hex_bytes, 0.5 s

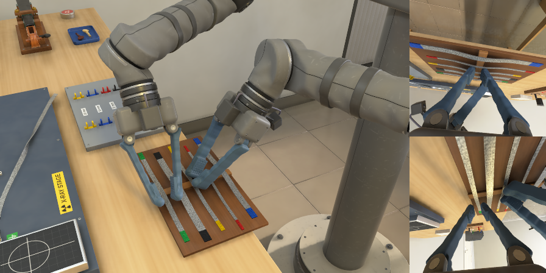R -67 484 486, 25 81 -53, 91 0 42, 16. L -13 496 546, -56 79 -26, 42 0 -91, 15. Camera 520, 0 59 80, 100 0 0

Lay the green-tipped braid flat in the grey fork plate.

82B80C83D7F87FF7F4DE5800800800800800800F54
